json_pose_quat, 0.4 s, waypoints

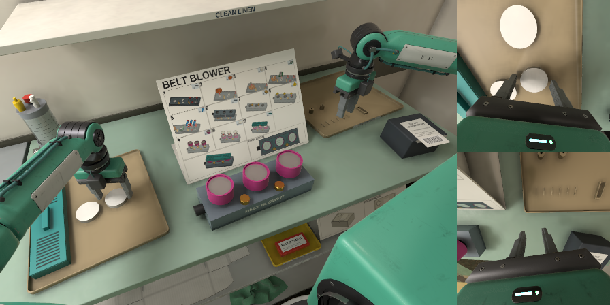R 487 -337 121, -1 0 -100, 5 -100 0, 34. L 647 354 29, 1 0 -100, -49 -87 0, 72. Base. Camera 96 294 610, 62 -35 -70, -52 -85 -4
{"right": {"position": [0.487, -0.337, 0.121], "rotation": [0.002, -1.000, -0.026, 0.004], "gripper": 0.034}, "left": {"position": [0.647, 0.354, 0.029], "rotation": [0.001, 0.967, -0.254, 0.003], "gripper": 0.072}, "base": [0.000, 0.000, 0.000]}

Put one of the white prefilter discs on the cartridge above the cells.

{"right": {"position": [0.486, -0.337, 0.121], "rotation": [0.000, -1.000, -0.025, 0.005]}, "left": {"position": [0.647, 0.353, 0.021], "rotation": [0.001, 0.966, -0.259, -0.001]}, "base": [0.000, -0.001, 0.001]}
